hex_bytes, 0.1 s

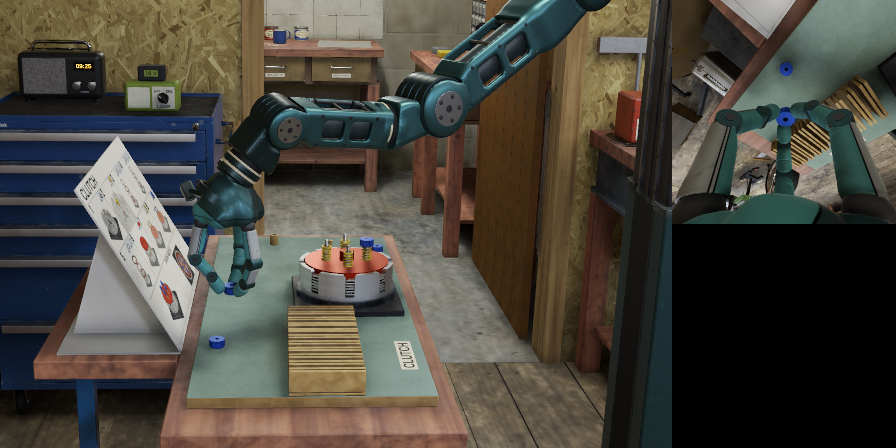R -143 471 1335, 0 100 0, 96 0 28, 18, tips 0 -15 151, 15 9 151, -16 9 152. Base. Camera 597, 0 27 96, 100 -2 0

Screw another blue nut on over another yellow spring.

80C8007CB800800800FAA800800800800800800800800800800800800
